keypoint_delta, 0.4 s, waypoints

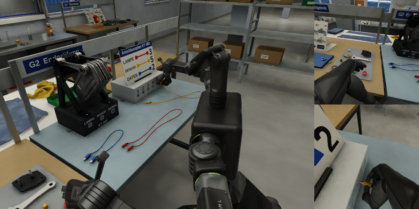R 15 710 1531, -58 81 -3, 55 42 72, 1, tips 15 34 106, 18 57 108, 6 45 63, -10 43 56, -22 42 51. L -223 585 475, 9 77 64, 99 0 -14, 96, tips 15 12 123, 21 -106 124, 4 -106 125, -13 -107 122, -28 -104 102. Base. Camera 757, 0 50 87, 100 0 0

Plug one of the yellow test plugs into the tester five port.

R485499506501501503495497497t505525484i506476481m500500501r500500500l500500500 L499500500500501501500501501t500500500i500500500m500500500 B500500500
